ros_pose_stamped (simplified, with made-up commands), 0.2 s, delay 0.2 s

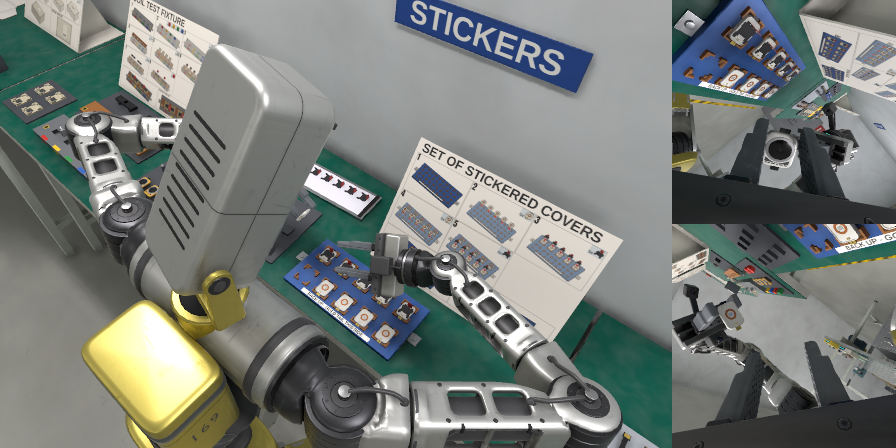R 312 -6 165, -28 91 -30, -61 -41 -68, 39. L 359 144 157, 0 -87 -50, 60 -40 70, 29. Base. Camera -105 -349 899, 49 42 -76, 65 -76 0
right_pose: {position: {x: 0.3124, y: -0.0062, z: 0.1654}, orientation: {x: -0.783, y: 0.195, z: 0.303, w: 0.507}}
right_gripper: {position: 0.0388}
left_pose: {position: {x: 0.3587, y: 0.1437, z: 0.1574}, orientation: {x: 0.822, y: 0.272, z: -0.157, w: 0.475}}
left_gripper: {position: 0.0289}
base: {forward: 0.0000, left: 0.0000, turn_left: 0.000}

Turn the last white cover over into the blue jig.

right_pose: {position: {x: 0.3149, y: -0.0093, z: 0.1875}, orientation: {x: -0.674, y: 0.213, z: 0.367, w: 0.604}}
left_pose: {position: {x: 0.3357, y: 0.0864, z: 0.1761}, orientation: {x: 0.728, y: 0.308, z: -0.238, w: 0.564}}
left_gripper: {position: 0.0269}
base: {forward: 0.0000, left: 0.0001, turn_left: 0.000}
